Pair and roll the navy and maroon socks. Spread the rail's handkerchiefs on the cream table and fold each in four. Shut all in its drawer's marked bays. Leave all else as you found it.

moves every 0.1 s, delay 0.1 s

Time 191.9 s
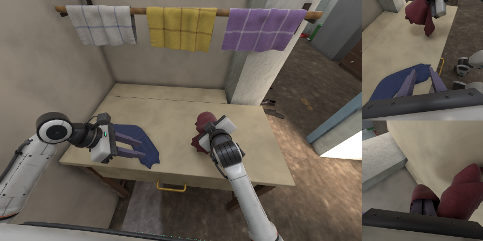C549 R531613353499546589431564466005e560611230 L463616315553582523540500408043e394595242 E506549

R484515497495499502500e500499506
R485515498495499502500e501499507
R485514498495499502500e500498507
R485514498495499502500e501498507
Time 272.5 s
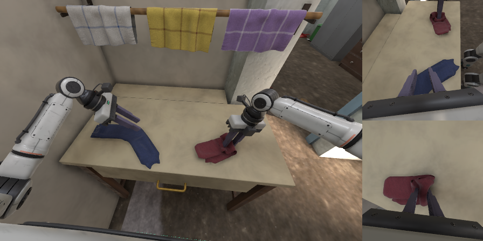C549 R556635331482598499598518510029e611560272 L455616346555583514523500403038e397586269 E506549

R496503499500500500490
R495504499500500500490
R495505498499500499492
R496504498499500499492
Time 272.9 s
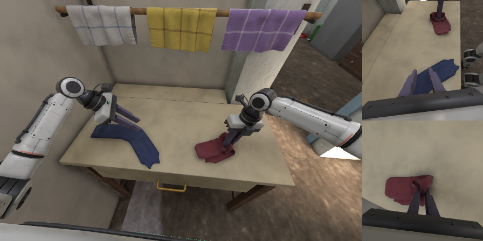C549 R554635331482598499598518510015e611560272 L455616346555583514523500403038e397586269 E506549

R498504499500500500493
R499505499500500501493
R499505499499500500493
R499504498499500500500
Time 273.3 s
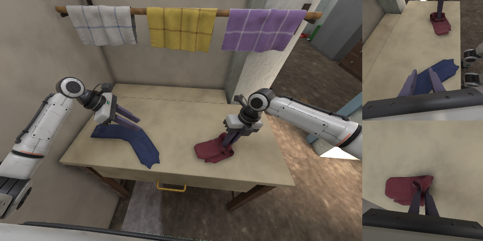C549 R553635331483599499598517510013e610560273 L455616346555583514523500403038e397586269 E506549

hold
R499505499
hold
hold
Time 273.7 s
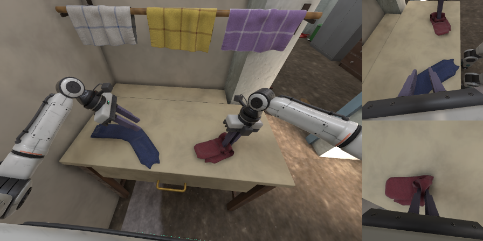C549 R553635331483599499598517509013e610560273 L455616346555583514523500403038e397586269 E506549

R499502499500499496500
R498500499501497491500
R497498498501496488500
R496496498501496487500
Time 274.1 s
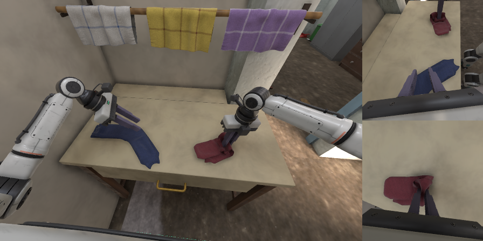C549 R553634331492600499599508512013e608559274 L455616346555583513523500403038e397586269 E506549

R495493499502495486500
R492491499502495486500
R489491498503495487500
R488492497503494487500
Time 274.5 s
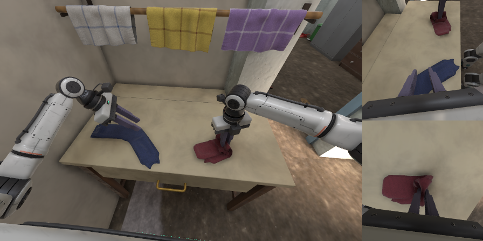C549 R550631330512599502597488519013e601557281 L455616346555583513523500403038e397586269 E506549

R487494497503494487500
R486497497503494487500
R486500496504494487500
R487502496504494487500
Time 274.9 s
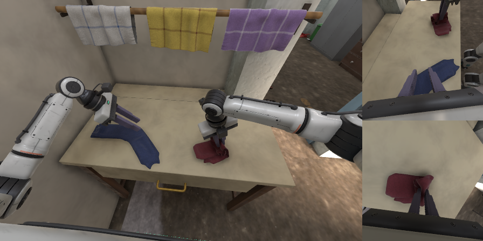C549 R544629329530595509591468527012e591555287 L455616346555583513523500403038e397586269 E506549

R488504496504494488500
R489505496504495489500
R491507496503496490500
R493508497503496492500
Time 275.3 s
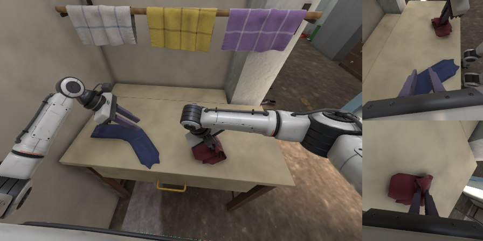C549 R539631327546587517581451531012e579557291 L455616346555583513523500403038e397586269 E506549

R495508498503497493500
R496507498502498494500
R497505499501498497500
hold
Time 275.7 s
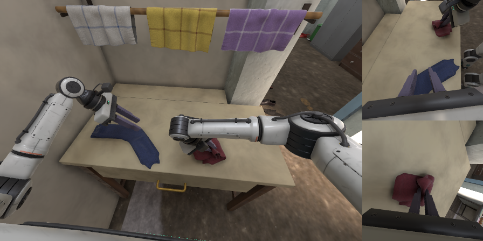C549 R537634326554581522575442532012e571559292 L455616346555583514523500403038e397586269 E506549

hold
R500502500500500500500
hold
hold
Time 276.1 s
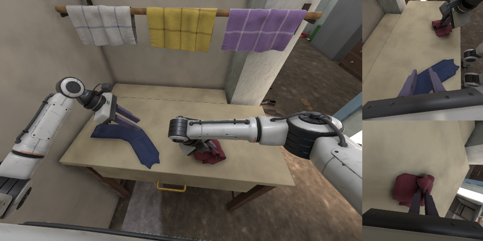C549 R537634326554581523574441532012e570559292 L455616346555583514523500403038e397586269 E506549

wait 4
R500501500499500501505
R501500500499500501510
R502499501500500500509e502493502
R503498501500500500521e501491503
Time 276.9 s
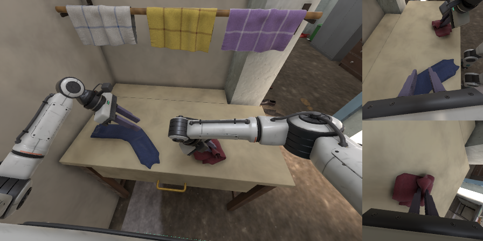C549 R537633326554581523574441532012e570559292 L455616346555583513523500403038e397586269 E506549

R503497502
R503497502500500500520
R502497501
R502498501
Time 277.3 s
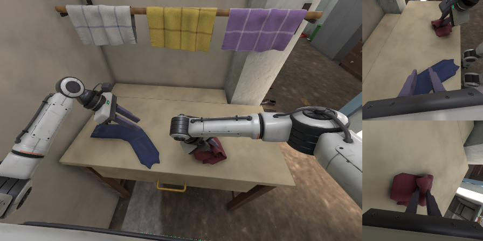C549 R538632327554581523574441532023e571556292 L455616346555583513523500403038e397586269 E506549

hold
hold
hold
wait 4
R496495498500500502500e501491502
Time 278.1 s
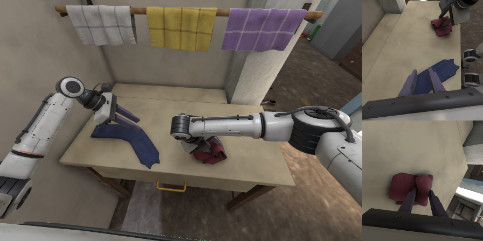C549 R538632327554581523574441532042e571556292 L455616346555583513523500403038e397586269 E506549

R491489496499499503500e499484504
R489486495498499503500e498484504
R489486495498500504500e498484504
R491487496498500505500e502484503
